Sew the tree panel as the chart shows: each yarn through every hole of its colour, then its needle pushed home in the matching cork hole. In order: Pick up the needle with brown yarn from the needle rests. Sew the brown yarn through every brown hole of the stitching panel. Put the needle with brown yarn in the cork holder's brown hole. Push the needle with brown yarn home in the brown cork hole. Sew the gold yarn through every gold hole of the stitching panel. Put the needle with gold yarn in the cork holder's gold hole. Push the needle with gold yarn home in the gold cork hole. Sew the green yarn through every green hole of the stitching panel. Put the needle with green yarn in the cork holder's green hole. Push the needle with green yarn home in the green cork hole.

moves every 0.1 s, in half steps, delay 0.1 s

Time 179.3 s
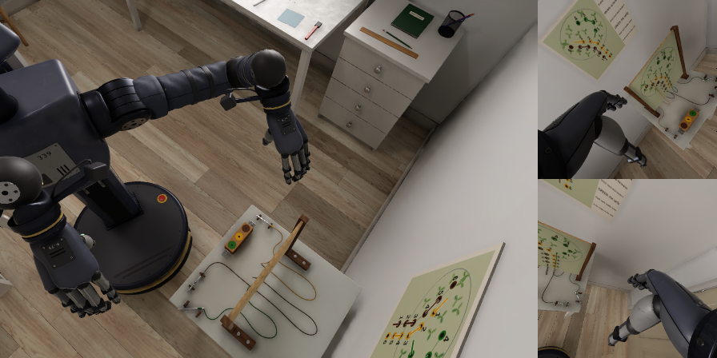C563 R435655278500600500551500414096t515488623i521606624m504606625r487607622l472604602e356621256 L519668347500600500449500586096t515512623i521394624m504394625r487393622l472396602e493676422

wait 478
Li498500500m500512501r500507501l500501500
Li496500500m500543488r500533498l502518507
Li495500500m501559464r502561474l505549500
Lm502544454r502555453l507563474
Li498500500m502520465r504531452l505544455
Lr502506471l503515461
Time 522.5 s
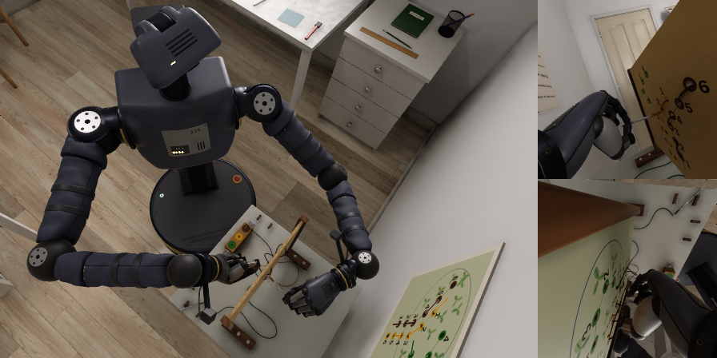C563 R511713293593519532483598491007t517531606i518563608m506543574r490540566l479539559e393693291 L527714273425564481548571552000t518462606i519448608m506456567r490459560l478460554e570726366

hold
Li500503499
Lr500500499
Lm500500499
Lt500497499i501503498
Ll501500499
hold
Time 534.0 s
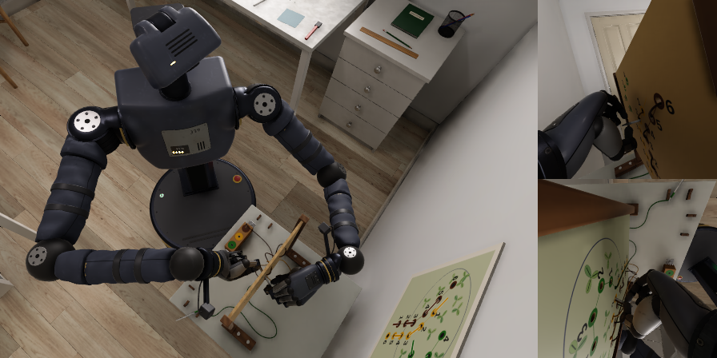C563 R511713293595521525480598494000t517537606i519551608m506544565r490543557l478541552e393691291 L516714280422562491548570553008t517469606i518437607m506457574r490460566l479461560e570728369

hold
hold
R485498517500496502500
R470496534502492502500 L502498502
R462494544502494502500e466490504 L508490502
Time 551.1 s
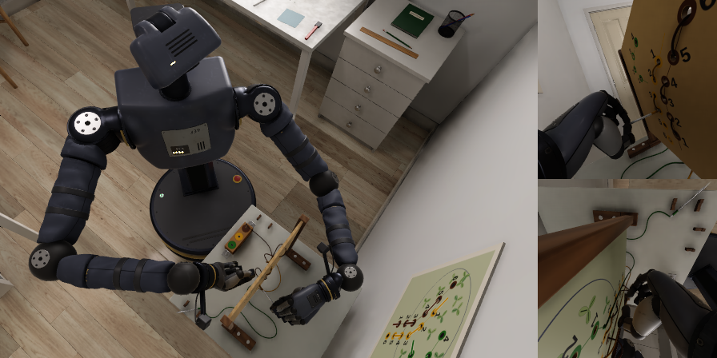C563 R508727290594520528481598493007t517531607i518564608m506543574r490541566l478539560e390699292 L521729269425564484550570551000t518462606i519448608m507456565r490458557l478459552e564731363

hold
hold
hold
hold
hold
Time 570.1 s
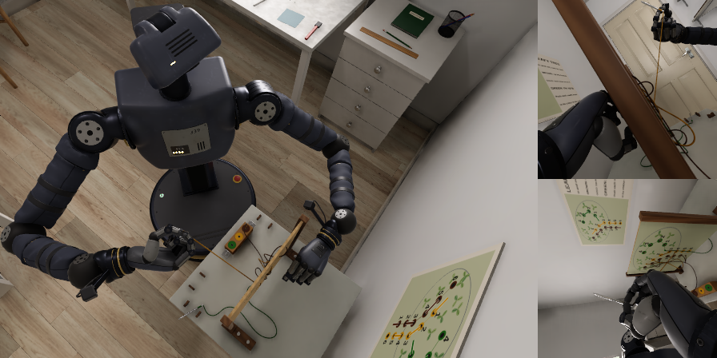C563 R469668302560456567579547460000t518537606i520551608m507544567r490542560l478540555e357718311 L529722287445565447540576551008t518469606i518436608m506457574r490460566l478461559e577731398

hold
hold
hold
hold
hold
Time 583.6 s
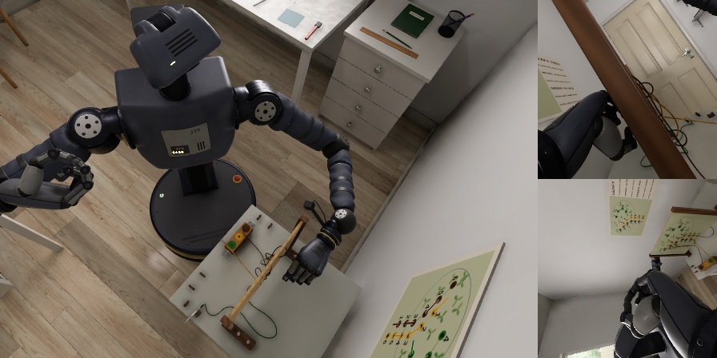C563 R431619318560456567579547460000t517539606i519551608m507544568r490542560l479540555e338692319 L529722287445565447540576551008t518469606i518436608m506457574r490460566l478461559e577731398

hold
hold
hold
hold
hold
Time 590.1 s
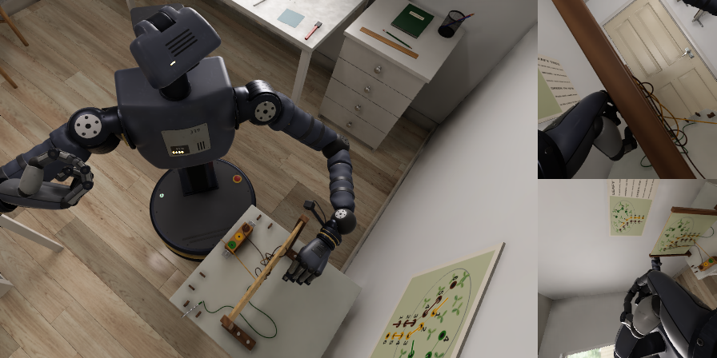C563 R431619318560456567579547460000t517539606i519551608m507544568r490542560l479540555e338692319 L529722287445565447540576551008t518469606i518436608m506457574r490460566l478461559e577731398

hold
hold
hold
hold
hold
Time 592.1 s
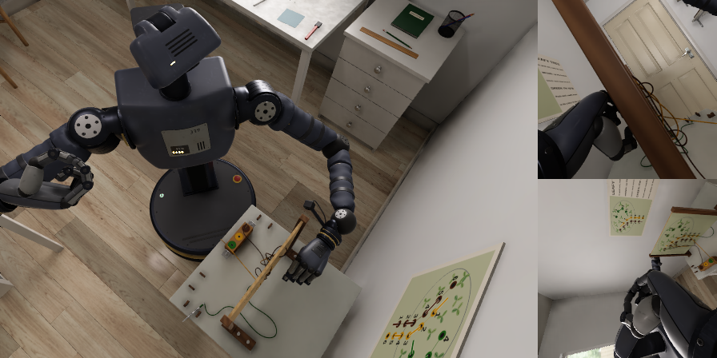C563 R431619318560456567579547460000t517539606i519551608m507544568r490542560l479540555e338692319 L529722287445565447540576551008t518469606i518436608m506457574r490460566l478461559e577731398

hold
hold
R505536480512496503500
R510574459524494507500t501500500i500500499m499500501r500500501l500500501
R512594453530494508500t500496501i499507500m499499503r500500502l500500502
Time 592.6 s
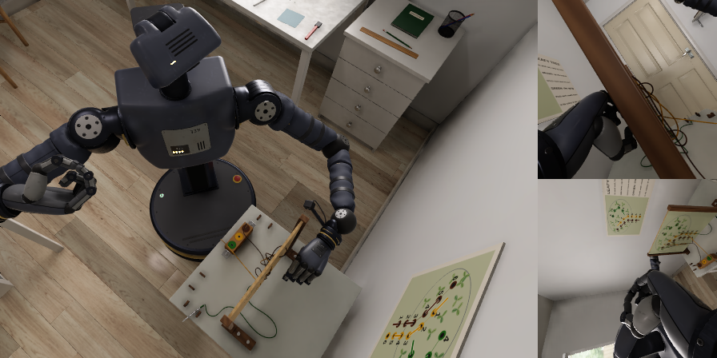C563 R432624315560453565579551465000t517539606i519551608m507544568r490542560l479540555e338694320 L529722287445565447540576551008t518469606i518436608m506457574r490460566l478461559e577731398

R512594459532494508500t500492501i498512500m500499505r500501503l501498503
R516594465531494510500t500491502i499512500m500500505r500501503l501498503e487526525
R518594469531494510500i499508500m500500503r500500502l500499502e489522523
R519596473531494510500t500497500m500500502e491522520
R517598479533494510500m500500501r500499501l500501501
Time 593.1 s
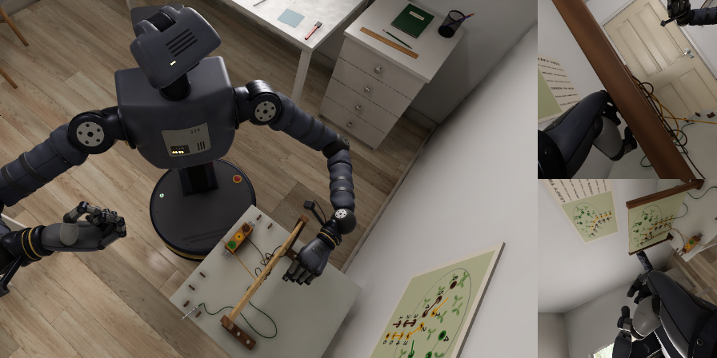C563 R436649304561441553575565486009t518530607i518564608m506543573r490542564l479538558e334703326 L529722287445565447540576551008t518469606i518436608m506457574r490460566l478461559e577731398

R519598483533494512500
R521598487531496512500r500499501
R522600493531498512500r500499501
R522600497533498512500
R522598501533498512500r500499501
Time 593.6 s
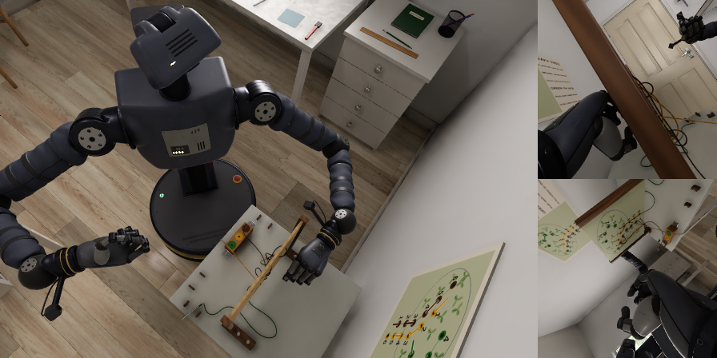C563 R442676300566434536568573510010t518529607i518565608m506543574r490541565l479539559e333709331 L529722287445565447540576551008t518469606i518436608m506457574r490460566l478461559e577731398

R524596503531498514500r500500501e500514508
R524596509531498514500
R525596511533500512500
R525596515533500512500
R525596519533500514500
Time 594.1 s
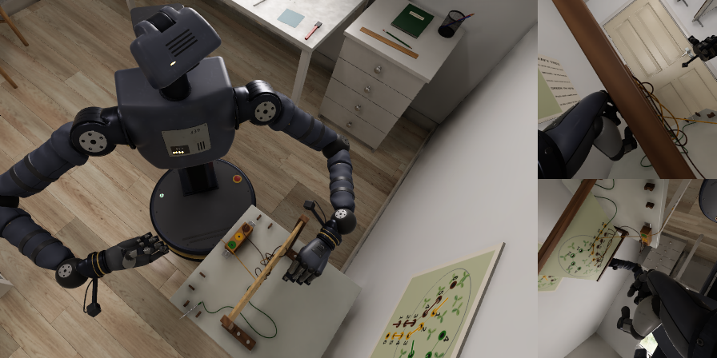C563 R449702301573434517559573533010t518529607i518565608m506543574r490540566l479539559e334715334 L529722287445565447540576551008t518469606i518436608m506457574r490460566l478461559e577731398

R525596521533500514500
R525594523533502512500
R525594525533502512500
R526592529535502514500
R526590531535504514500e512524507
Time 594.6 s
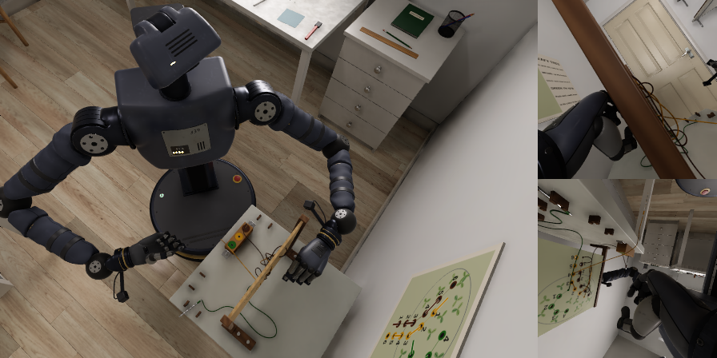C563 R456728306580440497551566555010t518529607i518565608m506543574r490540566l479539559e337724337 L529722287445565447540576551008t518469606i518436608m506457574r490460566l478461559e577731398

R526588531535504512500
R526586531535504512500
R526584533535504512500
R524580535535504512500
R524578535535506512500
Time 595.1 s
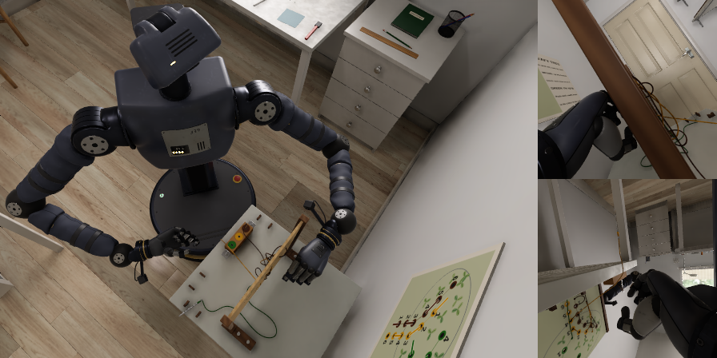C563 R463752314586454476547551572010t518529607i518565608m506543574r490540566l479539559e341733340 L529722287445565447540576551008t518469606i518436608m506457574r490460566l478461559e577731398

R522574533535506510500
R520572533535506510500
R520568531537506510500
R518562531536508508500
R516558529534508508500
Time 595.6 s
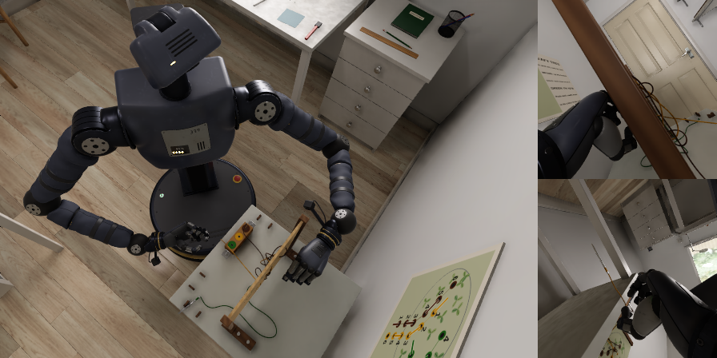C563 R469773322587473459548529583010t518529607i518565608m506543574r490540566l479539559e347741345 L529722287445565447540576551008t518469606i518436608m506457574r490460566l478461559e577731398

R515554527534508508500
R513550523536508508500
R511544519534508506500
R513530513528508507500
R516514503522508505500
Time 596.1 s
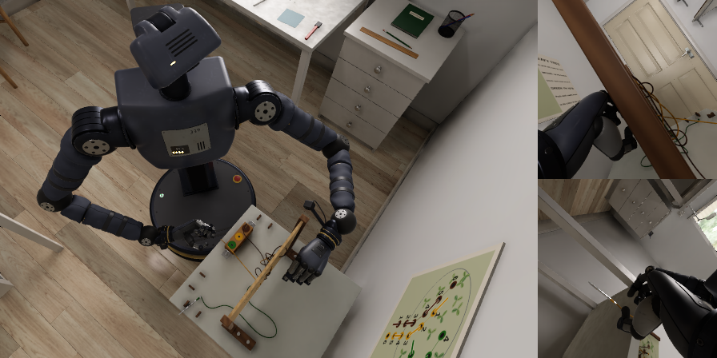C563 R472787328585494447553505584010t518529607i518565608m506543574r490540566l479539559e351748351 L529722287445565447540576551008t518469606i518436608m506457574r490460566l478461559e577731398

R524496491
R527486483
R519486487502500500500
hold
R500498500
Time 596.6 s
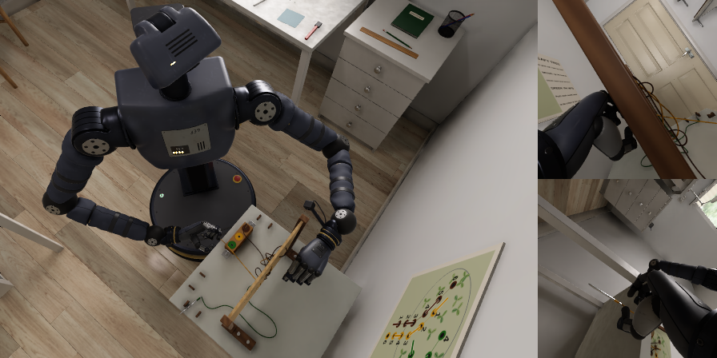C563 R478786326583500444556499583010t518529607i518565608m506543574r490540566l479539559e354750350 L529722287445565447540576551008t518469606i518436608m506457574r490460566l478461559e577731398

hold
hold
hold
hold
hold
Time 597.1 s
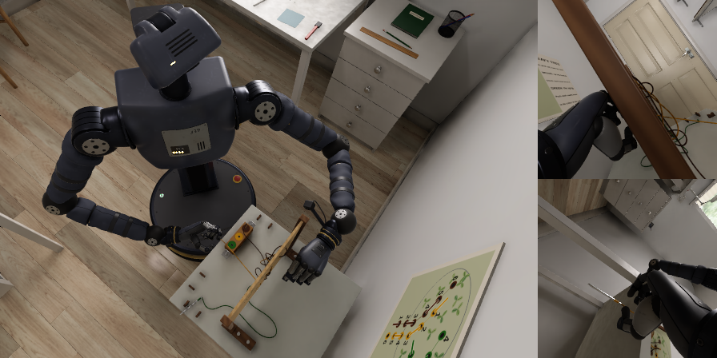C563 R478786326583500444556499583010t518529607i518565608m506543574r490540566l479539559e354749349 L529722287445565447540576551008t518469606i518436608m506457574r490460566l478461559e577731398

hold
hold
hold
hold
hold
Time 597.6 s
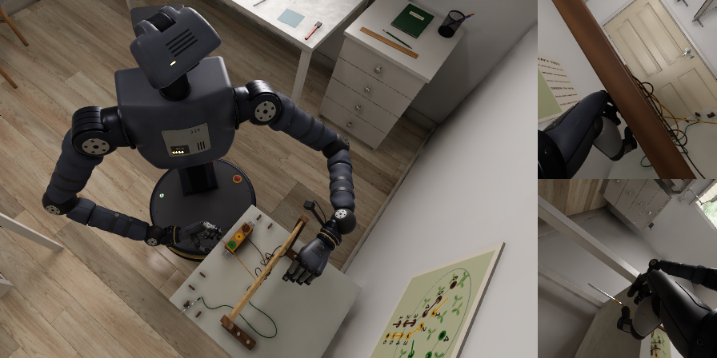C563 R477786326583500444556499583010t518529607i518565608m506543574r490540566l479539559e354749349 L529722287445565447540576551008t518469606i518436608m506457574r490460566l478461559e577731398

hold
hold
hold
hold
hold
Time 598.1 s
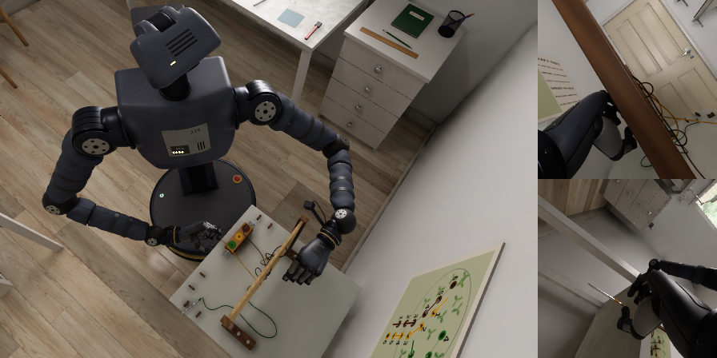C563 R477786326583500444556499583010t518529607i518565608m506543574r490540566l479539559e354749349 L529722287445565447540576551008t518469606i518436608m506457574r490460566l478461559e577731398

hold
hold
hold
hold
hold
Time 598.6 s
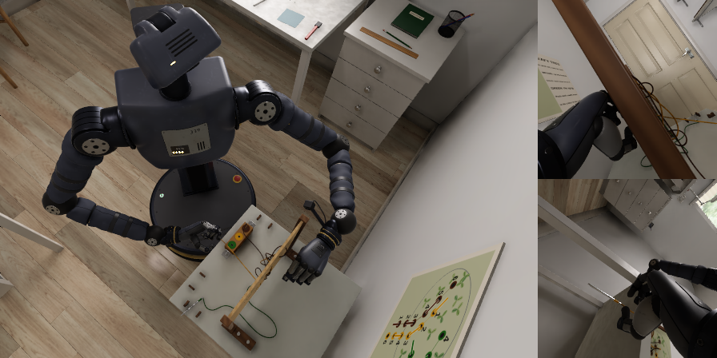C563 R477786326583500444556499583010t518529607i518565608m506543574r490540566l479539559e354749349 L529722287445565447540576551008t518469606i518436608m506457574r490460566l478461559e577731398

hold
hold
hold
R500502500
R504508498
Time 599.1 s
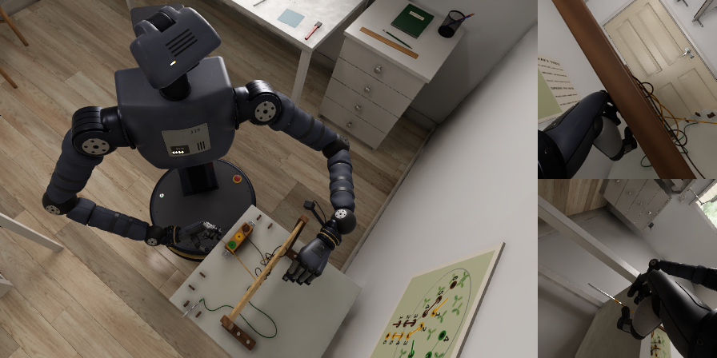C563 R477786326583500444556499583010t518529607i518565608m506543574r490540566l479539559e354749349 L529722287445565447540576551008t518469606i518436608m506457574r490460566l478461559e577731398

R510516497
R512516495
R512512493
R514506491
R515502489
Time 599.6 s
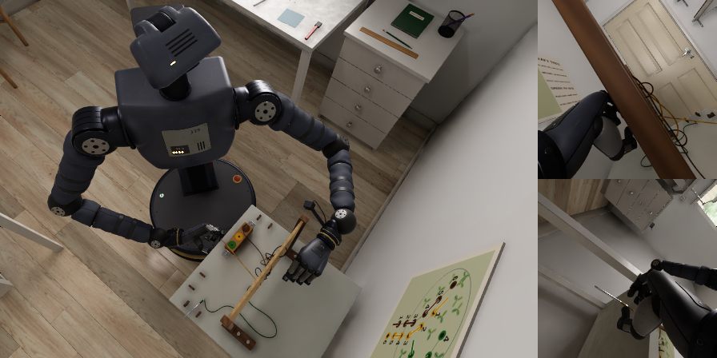C563 R480789325583500444555499583010t518529607i518565608m506543574r490540566l479539559e358751349 L529722287445565447540576551008t518469606i518436608m506457574r490460566l478461559e577731398

R515500489
R514498491
R508500496
R502500498
hold
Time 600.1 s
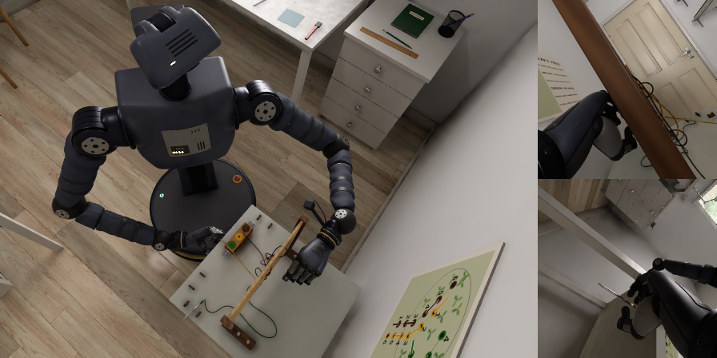C563 R483789323583500444556499583010t518529607i518565608m506543574r490540566l479539559e361753347 L529722287445565447540576551008t518469606i518436608m506457574r490460566l478461559e577731398

hold
hold
hold
hold
hold
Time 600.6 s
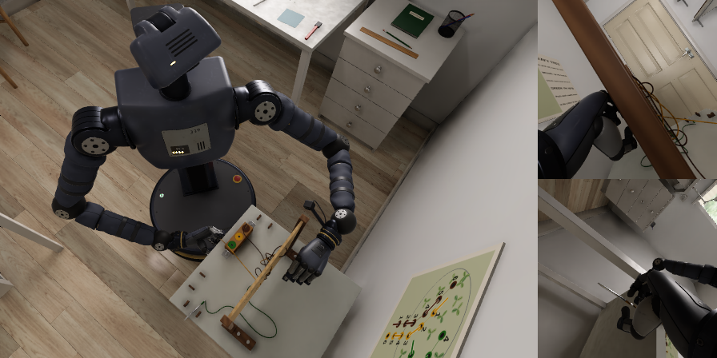C563 R483789323583500444556499583010t518529607i518565608m506543574r490540566l479539559e361753347 L529722287445565447540576551008t518469606i518436608m506457574r490460566l478461559e577731398

Rt500505500i501495500
hold
Ri500495500
Rt500502500i500495500
Ri500495500
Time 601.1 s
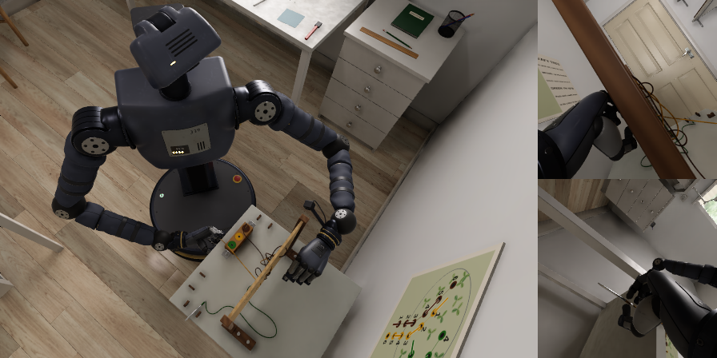C563 R483789323583500444556499583003t518534607i518560608m506543574r490540566l479539559e361753347 L529722287445565447540576551008t518469606i518436608m506457574r490460566l478461559e577731398

Rt500501500i501495500
Rt500503500i501495500
Rt500503500i501495500
Rt500504500
hold
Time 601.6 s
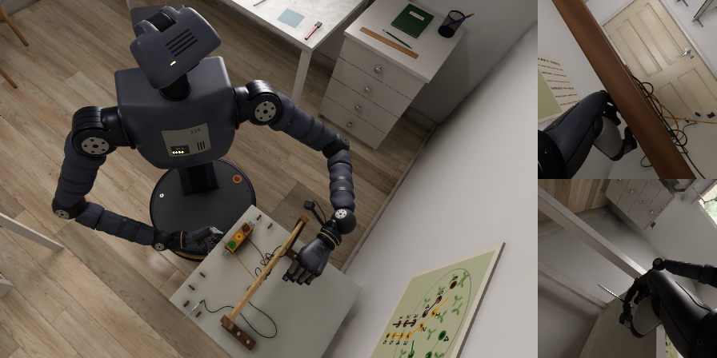C563 R483789323583500444556499583000t518537607i519552608m506543574r490540566l479539559e361753347 L529722287445565447540576551008t518469606i518436608m506457574r490460566l478461559e577731398

Rt500500499i500499499
Rt500502497i500496497m500500499r500500498l500500499
Rt501503497i501495497m500500497r500500497l501500497
Rt501504498
Ri501496498m500500497r500500497
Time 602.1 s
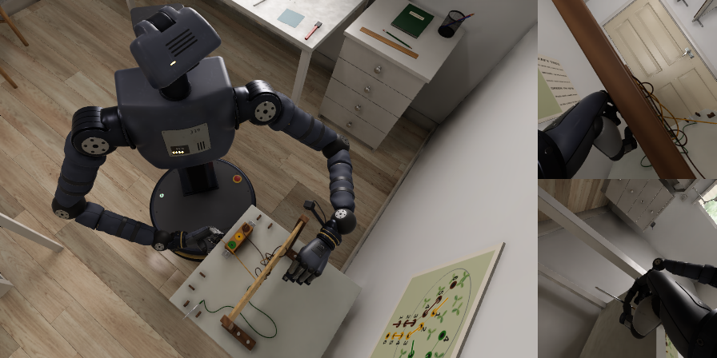C563 R483789323583500444556499583000t518536606i520551608m506543572r490540564l479539557e361753347 L529722287445565447540576551008t518469606i518436608m506457574r490460566l478461559e577731398

Rt500505498m500500497r500500497l500500498
Rm500500497l500500498
Rm500500497r500500497l500500498
hold
Rm500500497r500501498l500501498
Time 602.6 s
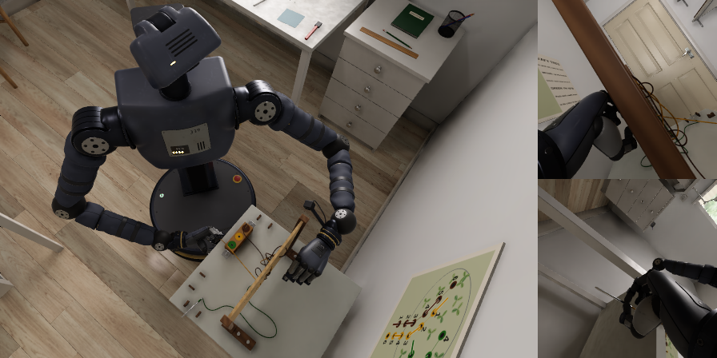C563 R483789323583500444556499583000t518537607i520551608m506544568r490540560l479539554e361753347 L529722287445565447540576551008t518469606i518436608m506457574r490460566l478461559e577731398

hold
hold
Rm500501499r500501499l500501499
hold
hold
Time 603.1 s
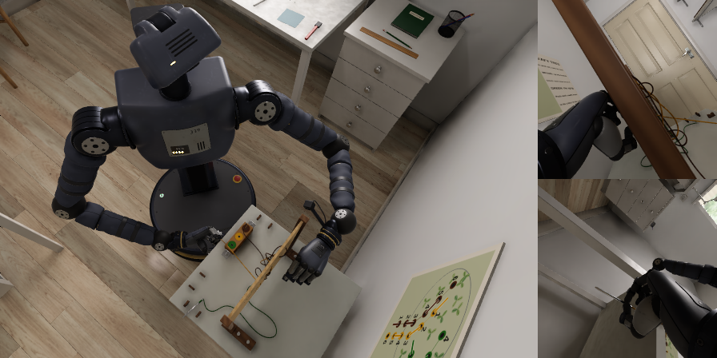C563 R483789323583500444556499583000t518537607i520551608m506544565r490541558l478541552e361753347 L529722287445565447540576551008t518469606i518436608m506457574r490460566l478461559e577731398

hold
hold
hold
hold
hold
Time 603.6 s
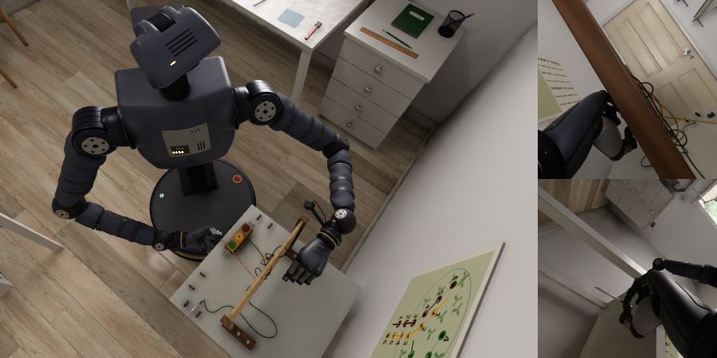C563 R483789323583500444556499583000t518537607i520551608m506544565r490542558l478541552e361753347 L529722287445565447540576551008t518469606i518436608m506457574r490460566l478461559e577731398

hold
hold
hold
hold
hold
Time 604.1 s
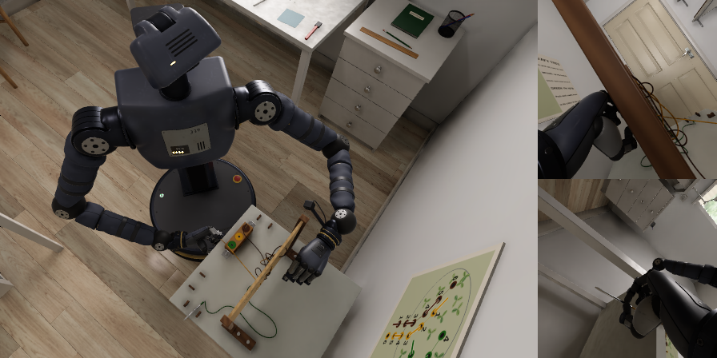C563 R483789323583500444556499583000t518537607i520551608m506544565r490542558l478541552e361753347 L529722287445565447540576551008t518469606i518436608m506457574r490460566l478461559e577731398

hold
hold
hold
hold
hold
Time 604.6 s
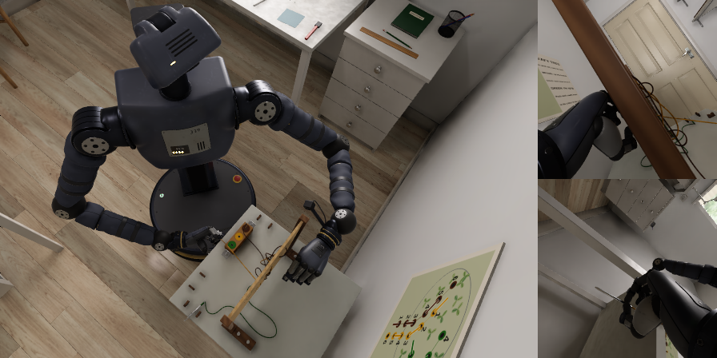C563 R483789323583500444556499583000t518537607i520551608m506544565r490542558l478541552e361753347 L529722287445565447540576551008t518469606i518436608m506457574r490460566l478461559e577731398

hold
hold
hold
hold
R492484506
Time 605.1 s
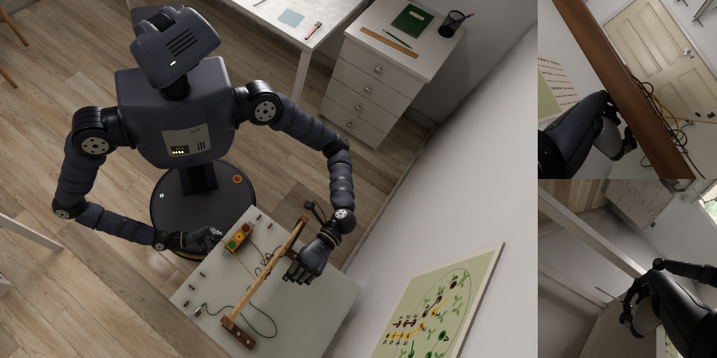C563 R483789323583500444556499583000t518537607i520551608m506544565r490542558l478541552e361753347 L529722287445565447540576551008t518469606i518436608m506457574r490460566l478461559e577731398

R485468511
R481460513
R483456515e470476492
R485444513e469472488
R487434511
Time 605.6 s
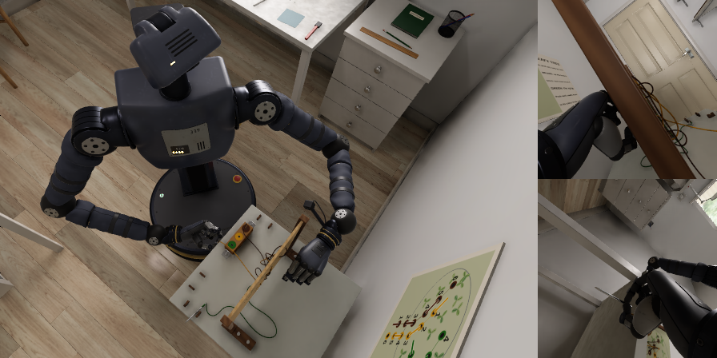C563 R479780326583500444556500583000t518537607i520551608m506544565r490542558l478541552e355748347 L529722287445565447540576551008t518469606i518436608m506457574r490460566l478461559e577731398

R488430509498500500500
R488432509
R484440509490498497500
R480450507480496493500
R474462505468492492500
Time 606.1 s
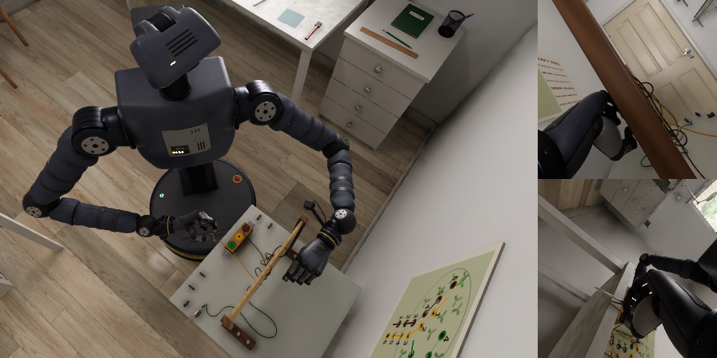C563 R476762328584496445555503584000t518537607i520551608m506544565r490542558l478541552e347741344 L529722287445565447540576551008t518469606i518436608m506457574r490460566l478461559e577731398

R472470505459492490500
R472474501455492488500
R474474499455492486500
R476474495455492486500
R478472495457492488500
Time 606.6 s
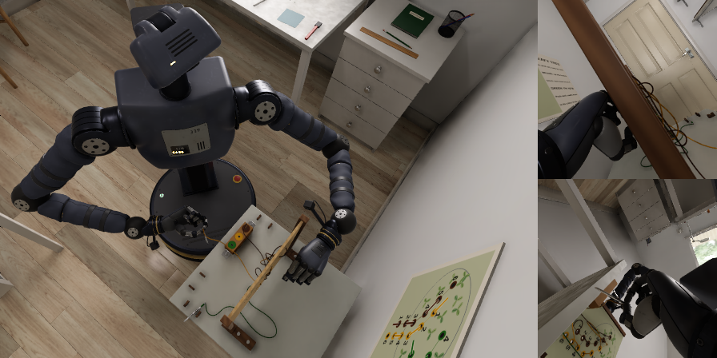C563 R468753329585469458550530581000t518537607i520551608m506544565r490542558l478541552e341736347 L529722287445565447540576551008t518469606i518436608m506457574r490460566l478461559e577731398

R480472493455492488500
R482472493455492486500
R481470491457492486500
R483470489457492486500
R485470485455492486500
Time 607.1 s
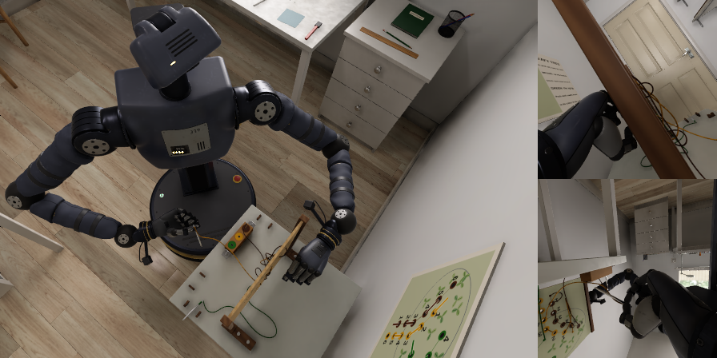C563 R463744328583446482550555567000t518537607i520551608m506544565r490542558l478541552e338733347 L529722287445565447540576551008t518469606i518436608m506457574r490460566l478461559e577731398

R487468485455492486500
R489466483457492484500
R491466482457494484500e505494480
R493466480457494484500e507494478
R495464476457494486500e509500480
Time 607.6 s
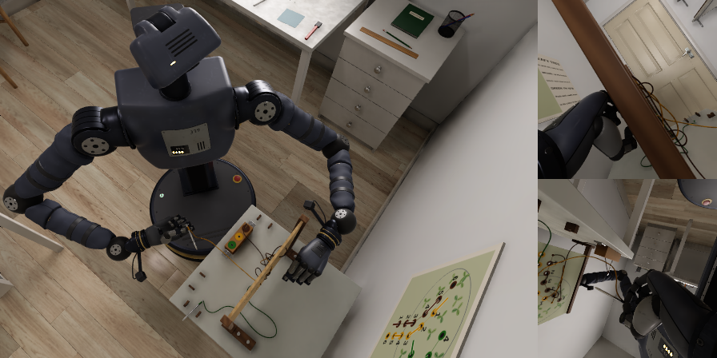C563 R460735325574434513555571545000t518537607i520551608m506544565r490542558l478541552e339732344 L529722287445565447540576551008t518469606i518436608m506457574r490460566l478461559e577731398

R497462474457494486500
R497460474457494484500
R499460474457494484500
R503458472457494484500
R504454470455494484500
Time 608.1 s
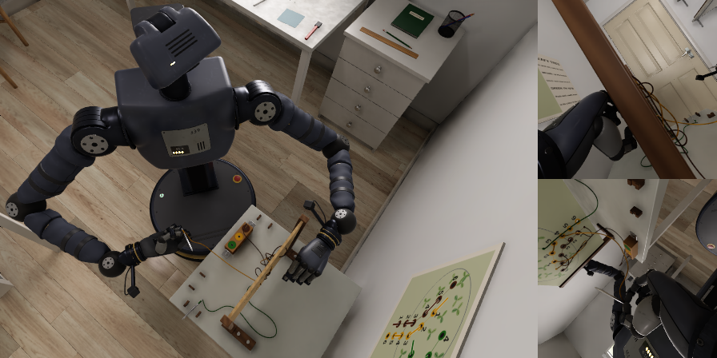C563 R458725319563436544563575518000t518537607i520551608m506544565r490542558l478541552e343732338 L529722287445565447540576551008t518469606i518436608m506457574r490460566l478461559e577731398

R504452468457494484500
R506448468457496484500
R508446466457498484500
R510440465457498484500
R510436465457498484500e532484452
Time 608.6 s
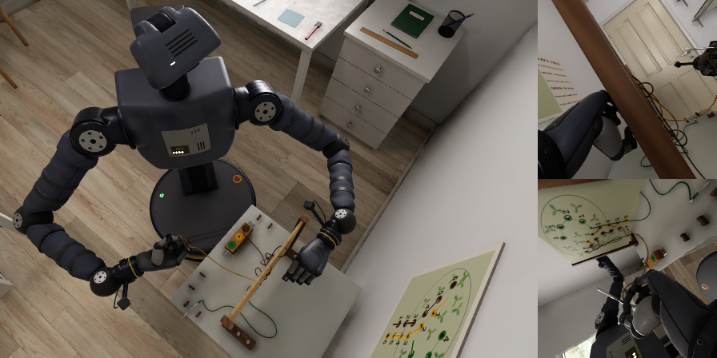C563 R460712311552451570574567492000t518537607i520551608m506544565r490542558l478541552e350733328 L529722287445565447540576551008t518469606i518436608m506457574r490460566l478461559e577731398

R512426465457500484500
R512418467457502486500
R509408476461504488500
R503402486467506490500
R496400502476508491500
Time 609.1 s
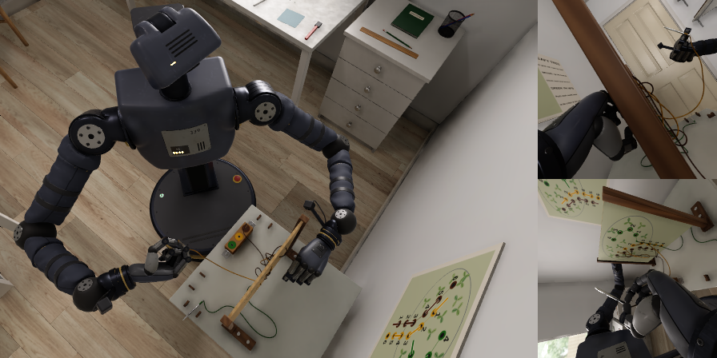C563 R462691304548475584581549468000t518537607i520551608m506544565r490542558l478541552e358727315 L529722287445565447540576551008t518469606i518436608m506457574r490460566l478461559e577731398

R493408512484508495500
R493444510492506498500
R496480504
hold
L500500500
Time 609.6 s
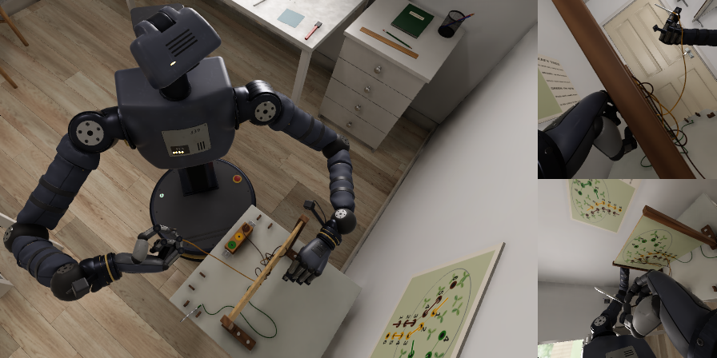C563 R461676305552482584581543459000t518537607i520551608m506544565r490542558l478541552e358719310 L529722287445565447540576551008t518469606i518436608m506457574r490460566l478461559e577731398

hold
hold
hold
hold
hold
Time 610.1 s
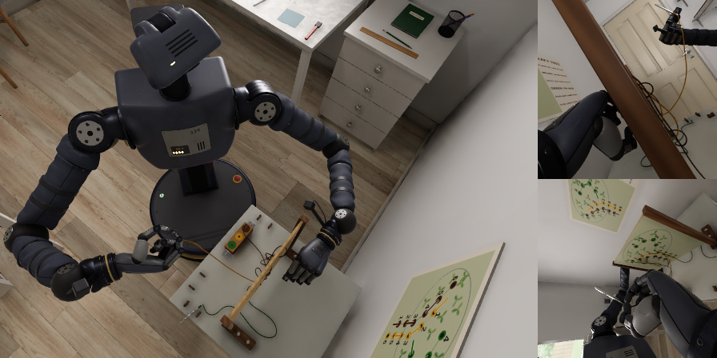C563 R461676305552482584581543459000t518537607i520551608m506544565r490542558l478541552e358719310 L529722287445565447540576551008t518469606i518436608m506457574r490460566l478461559e577731398

hold
hold
hold
hold
hold
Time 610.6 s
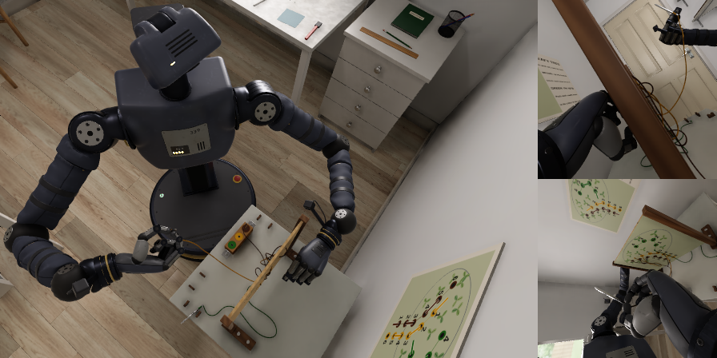C563 R461676305552482584581543459000t518537607i520551608m506544565r490542558l478541552e358719310 L529722287445565447540576551008t518469606i518436608m506457574r490460566l478461559e577731398

hold
R492492502
R484482507
R478478509
R478478509e480482505
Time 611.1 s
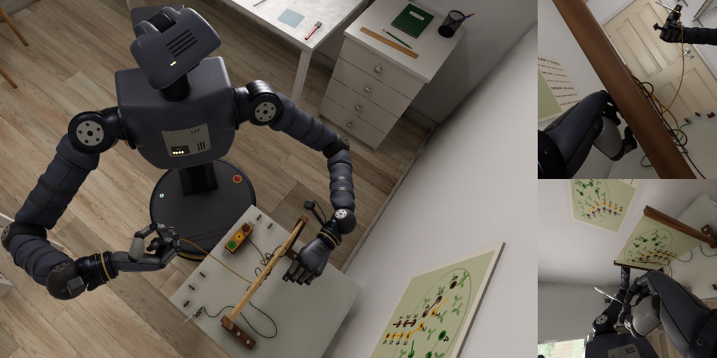C563 R459673306552482584581543459000t518537607i520551608m506544565r490542558l478541552e357718311 L529722287445565447540576551008t518469606i518436608m506457574r490460566l478461559e577731398

R478480509e480484507
R480480509
R480480509
R480478509
R478480509500500502500
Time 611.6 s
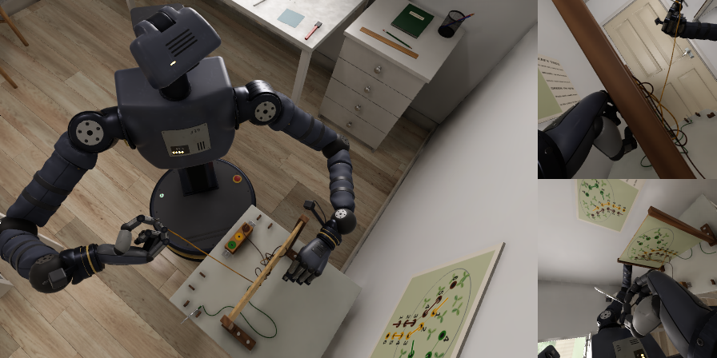C563 R454668309552482584581543459000t518537607i520551608m506544565r490542558l478541552e353715312 L529722287445565447540576551008t518469606i518436608m506457574r490460566l478461559e577731398

R478480509
R478478509
R480480509500498500500
R480480509
R480480509
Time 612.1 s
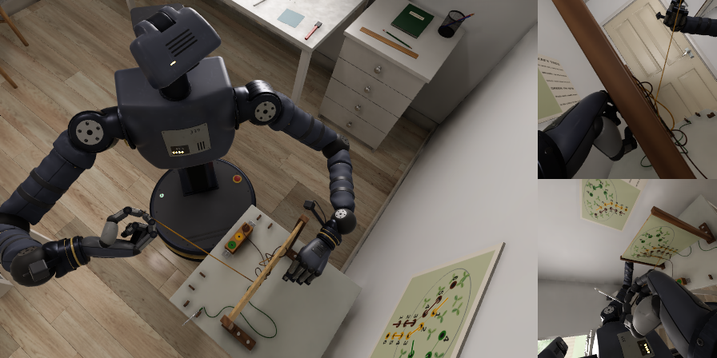C563 R448663311552483584580544460000t517537607i520551608m506545565r490542558l478541552e349712314 L529722287445565447540576551008t518469606i518436608m506457574r490460566l478461559e577731398

R488488505
R496496502
hold
hold
hold
